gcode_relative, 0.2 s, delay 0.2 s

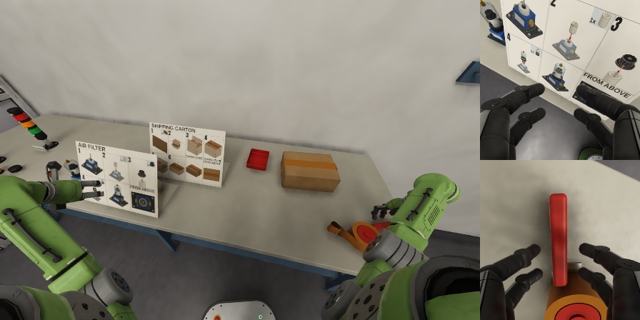R 376 -626 54, 0 -1 -100, -99 -11 0, 49, tips 19 -33 147, 18 33 146, -18 32 146, -18 -32 146. L 477 516 232, 59 13 -80, 21 -98 0, 40, tips 18 28 146, 18 -28 147, -18 -27 146, -18 28 146. Base. Head -3 44. Camera 115 -6 711, 72 -4 -70, -5 -100 0

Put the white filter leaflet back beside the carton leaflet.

T1 G91 G1 X14.0 Y17.6 Z24.6 A0.7 B-2.1 C4.9 S39.1
T1 M100 (thumb) 0.0 3.2 -0.1
T1 M100 (index) 0.0 -4.0 -0.5
T1 M100 (middle) 0.0 -5.0 -0.3
T1 M100 (ring) 0.0 4.1 -0.5
T2 G91 G1 X0.0 Y0.0 Z0.0 A0.0 B0.0 C0.0 S40.4
